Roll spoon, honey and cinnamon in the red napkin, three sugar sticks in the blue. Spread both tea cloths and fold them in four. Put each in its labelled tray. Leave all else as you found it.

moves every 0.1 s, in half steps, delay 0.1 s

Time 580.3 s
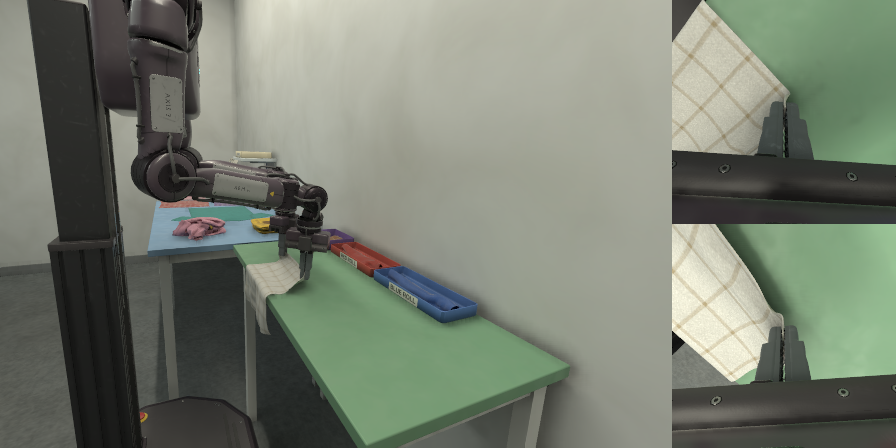C513 R482589469493600498599507488002e420518410 L459589519494600496538506592002e382517521

hold
hold
hold
R500498500500500500500 L498498500500500500500
R500500500 L500500500
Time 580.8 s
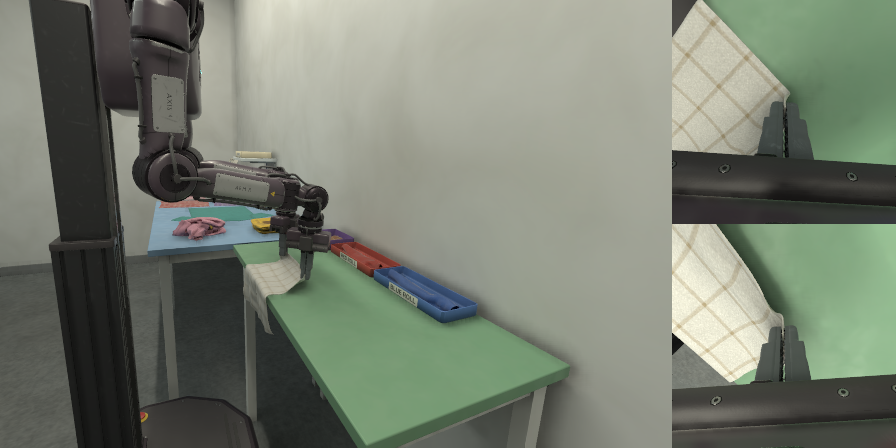C513 R481589469493600498599507488002e420518411 L459589518494600496538506592002e382517520

hold
hold
R502496496
hold
hold
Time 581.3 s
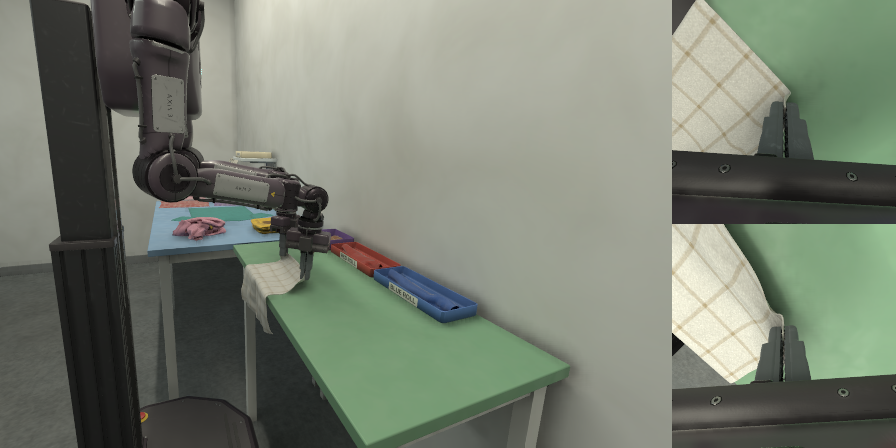C513 R481590469493600498599507488002e420518411 L459589518494600496538506592002e382517521

hold
hold
hold
hold
hold
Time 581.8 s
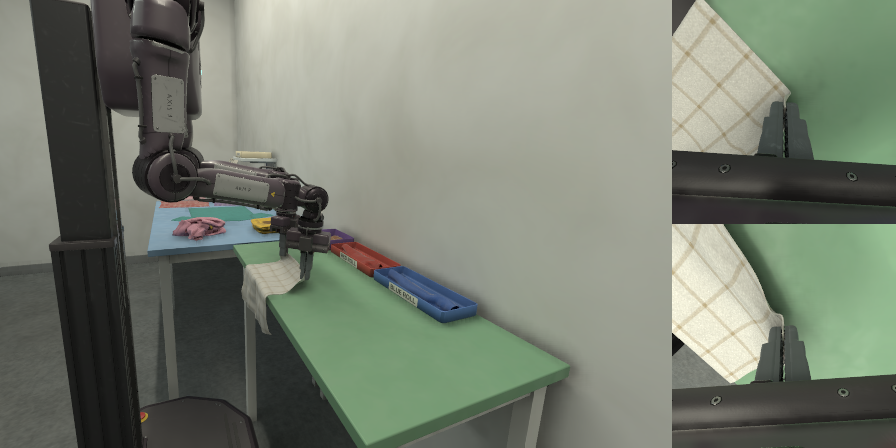C513 R481590469493600498599507488002e420518411 L459589518494600496538506592002e382517521

hold
hold
hold
hold
hold
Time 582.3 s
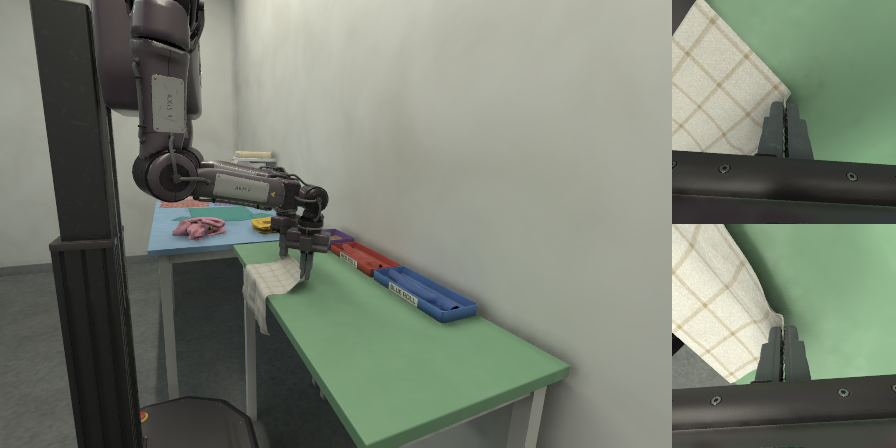C513 R481590469493600498599507488002e420518411 L459589518494600496538506592002e382517521

hold
hold
hold
hold
hold
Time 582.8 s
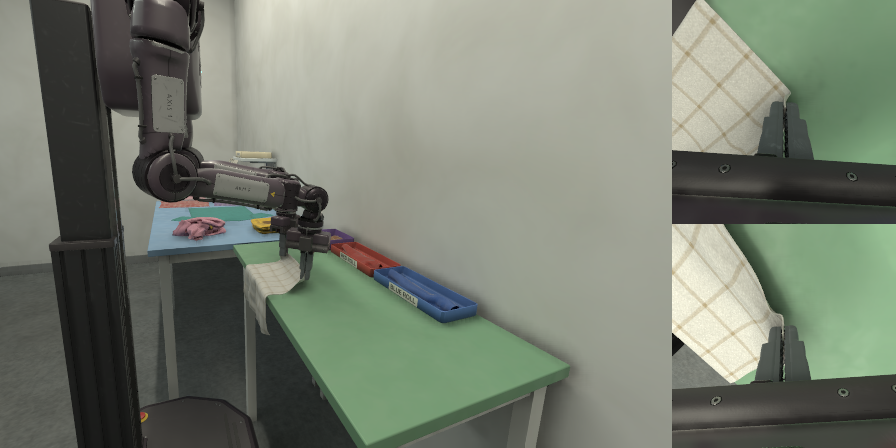C513 R481590469493600498599507488002e420518411 L459589518494600496538506592002e382517521

hold
R518498506498504500500 L514498506
R536498516498506500500 L532500514500498502500
R544500520498506500500 L540502518
R542500518498508500500 L540502518502498502500
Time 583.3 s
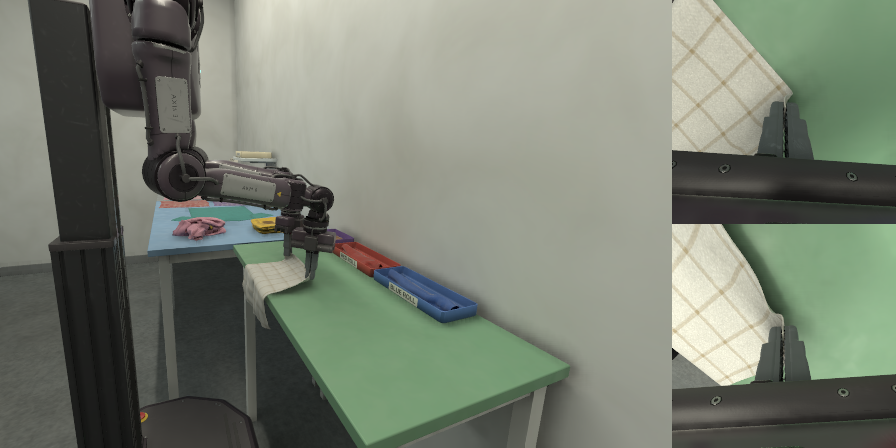C513 R487590472492600497599508485002e425518415 L465590521493600496537507593002e389516522

R540500518498508500500 L538500516502498502500
R538500518498506500500 L536498514500500502500e554484520
R536500516498506500500 L536500516500500502500
R536500516498506500500 L536500518500498502500
R538500518500506500500 L536500516
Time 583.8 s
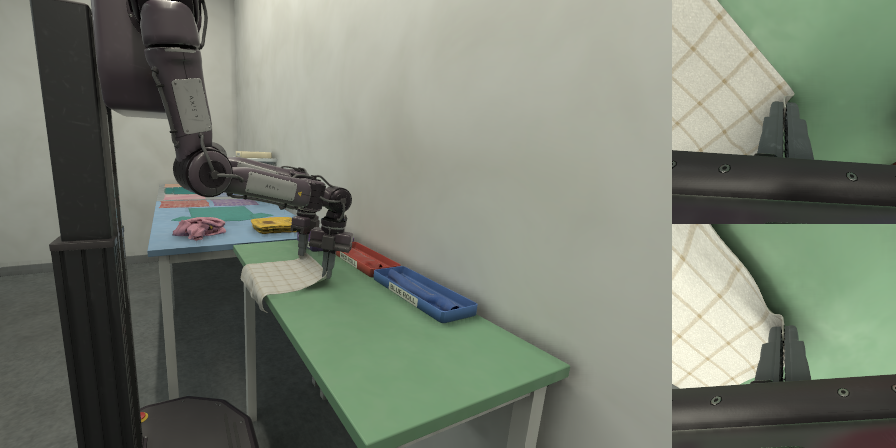C513 R498591477491599496597508478002e435516424 L475591526491599496536507593002e401513527

R538500516500506498500 L538500518502498498500
R538500516500504498500 L538500518
R538500516500504498500 L536500516e544472522
R536500516502504496500 L536500516500498498500e546470520
R536502516502504496500e538482518 L536500518502498496500e544470518
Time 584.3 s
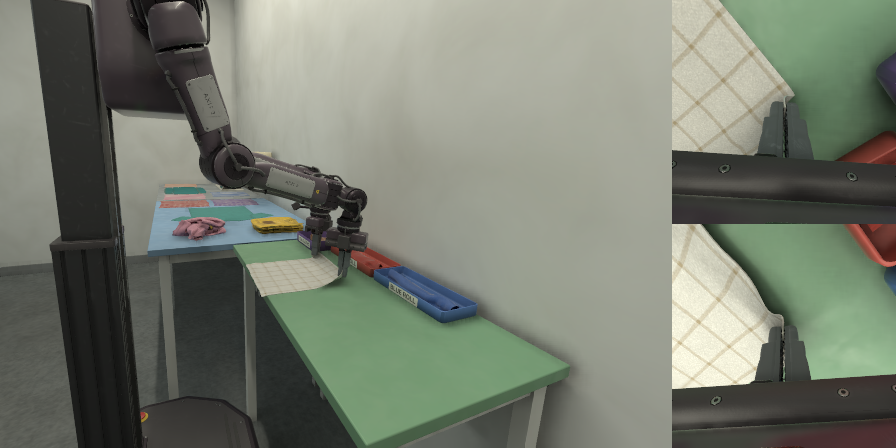C513 R509591482492600497596507474002e444512431 L486591531492600496534506594002e412506532

R536500516500506498500e544480518 L536500516e546466514
R534500514500506498500 L534500516
R520500508 L520498510
hold
hold
